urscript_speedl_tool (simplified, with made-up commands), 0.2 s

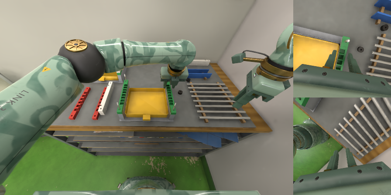R 327 279 213, 0 100 0, 56 1 83, 23. L 118 357 379, 0 97 26, 100 0 -1, 36. Base. Head 0 50. Camera 457, 0 77 64, 100 0 0

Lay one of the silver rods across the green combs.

right: speedl(in_tool([-0.034, 0.077, 0.127, 0.00, -0.01, -1.53]), a=5)
right: rq_move(210)
left: speedl(in_tool([-0.008, -0.082, -0.120, 0.00, -0.07, 0.00]), a=5)
left: rq_move(172)
set_base([0.000, 0.000, 0.00])
set_head([0.00, 0.00])
